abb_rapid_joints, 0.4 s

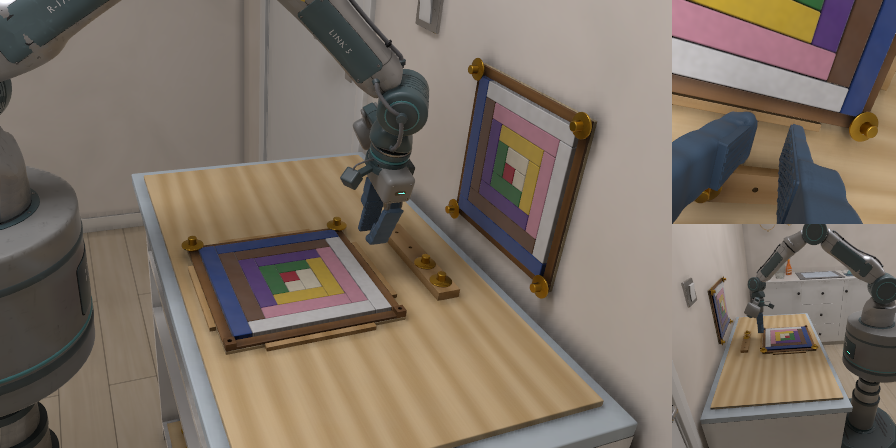R joints 16 48 87 18 51 -27, 628 -105 890, -1 25 -97, 1 97 25, 22. Torso joints 200. Base. Camera 172 -997 1446, 35 80 -49, 93 -37 6
MoveAbsJ [15.5,47.7,87.4,18.0,50.6,-27.4], vmax, fine, tool0;
g_MoveTo 22.1;
Set_torso [200.3];
Set_base [0.0,0.0,0.0];

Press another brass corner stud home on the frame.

MoveAbsJ [16.4,60.3,63.4,15.1,60.9,-24.1], vmax, fine, tool0;
Set_base [0.1,-0.1,0.0];
